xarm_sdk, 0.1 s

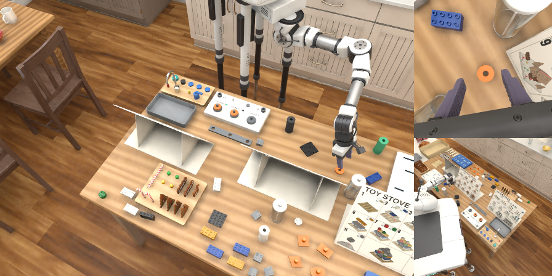R 855 -159 930, 28 7 -96, 24 -97 0, 58. Base. Camera 1220 -980 2249, -51 25 -82, 53 84 -8
arm.set_servo_cartesian([854.6, -159.1, 930.4, -179.9, -16.5, 14.0])
arm.set_gripper_position(447)
base.move(0.0, 0.0, 0.0)

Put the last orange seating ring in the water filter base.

arm.set_servo_cartesian([856.5, -159.6, 913.4, -180.0, -16.8, 14.0])
base.move(-0.2, -0.1, 0.0)
